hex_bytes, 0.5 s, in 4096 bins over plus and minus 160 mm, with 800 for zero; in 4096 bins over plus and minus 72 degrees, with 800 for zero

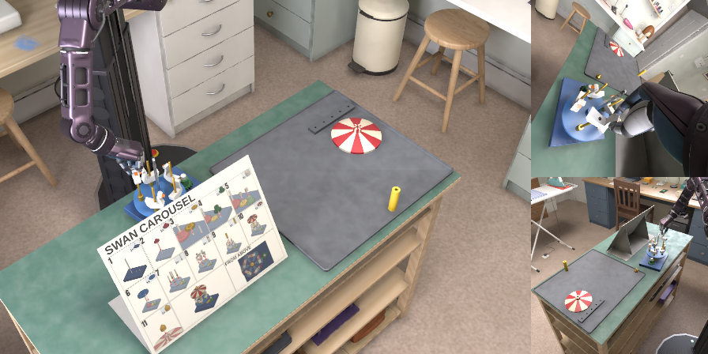R -324 1202 1126, 7 100 -5, 96 -5 29, 4, tips 11 27 105, 14 51 106, 6 37 56, -8 35 50, -18 34 45. Base. Camera 2197, 0 74 68, 100 0 0

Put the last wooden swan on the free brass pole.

82A7E6A5E800800800FFF810809800800800800800800800800800800800800800800800800
